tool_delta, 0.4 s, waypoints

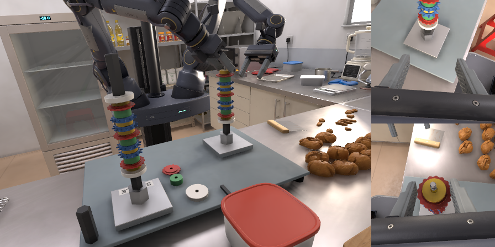R 113 101 717, 60 70 37, 53 0 -85, 48. L 230 154 844, -53 71 -47, -67 0 75, 67. Base. Camera 1213, -3 36 93, 100 8 0

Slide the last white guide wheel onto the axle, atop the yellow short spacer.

R468506465497499504500 L500499500 B500500500
